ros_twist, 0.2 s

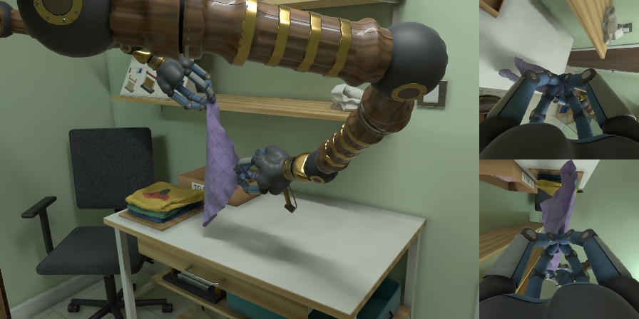R 666 -44 254, 15 96 -26, -74 28 61, 3, tips 0 -12 175, 11 0 173, 2 11 174, -10 -2 174. L 705 102 445, 56 -50 -67, 75 -4 66, 1, tips 0 11 175, 10 0 174, 0 -10 174, -10 2 174. Base. Camera -219 -731 617, 76 59 -28, 61 -79 -4

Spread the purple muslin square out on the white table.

right_twist: {linear: {x: 0.011, y: -0.038, z: 0.024}, angular: {x: -0.30, y: -0.08, z: 0.15}}
right_gripper: {position: 0.000}
right_thumb: {thumb_x: 0.000, thumb_y: 0.000, thumb_z: 0.000}
right_index: {index_x: 0.000, index_y: 0.000, index_z: 0.000}
right_middle: {middle_x: 0.000, middle_y: 0.000, middle_z: 0.000}
right_ring: {ring_x: 0.000, ring_y: 0.000, ring_z: 0.000}
left_twist: {linear: {x: -0.016, y: 0.008, z: -0.022}, angular: {x: -0.21, y: 0.38, z: 0.44}}
left_gripper: {position: 0.000}
left_thumb: {thumb_x: 0.000, thumb_y: 0.000, thumb_z: 0.000}
left_index: {index_x: 0.000, index_y: 0.000, index_z: 0.000}
left_middle: {middle_x: 0.000, middle_y: 0.000, middle_z: 0.000}
left_ring: {ring_x: 0.000, ring_y: 0.000, ring_z: 0.000}
cmd_vel: {linear: {x: 0.000, y: 0.000}, angular: {z: 0.00}}
